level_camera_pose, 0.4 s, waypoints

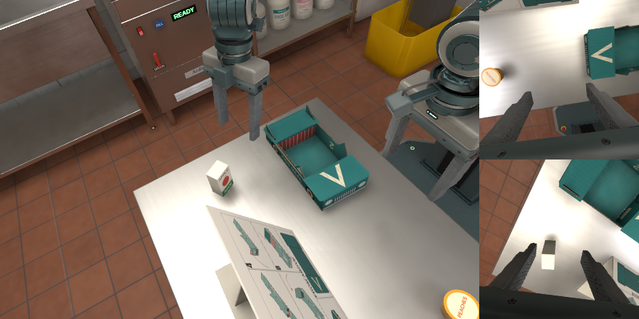R -75 524 483, -9 98 -15, 78 -2 -62, 78. L 230 491 313, -1 100 0, -46 -1 89, 93. Camera 692, -11 80 59, 99 14 0
R481631371491598485578498438078 L558623328499600500454499589093

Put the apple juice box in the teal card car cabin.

R469637362487597478587500450078 L558623328500600500454500589093
